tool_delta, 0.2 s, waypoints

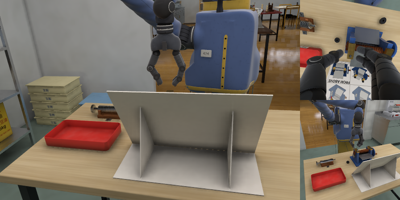R 47 295 921, 0 100 -1, 99 0 -16, 37, tips 0 -31 177, 15 29 178, -15 29 178. Camera 492, -3 38 93, 100 7 0

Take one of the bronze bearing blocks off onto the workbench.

R500505515499500509499t500500500i500500500m500500500
